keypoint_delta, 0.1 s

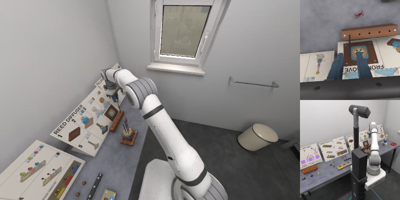R -266 552 555, -2 100 0, -25 0 -97, 24. Base. Camera 766, 0 71 70, 100 0 0

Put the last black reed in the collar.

R500507500494500477506500523
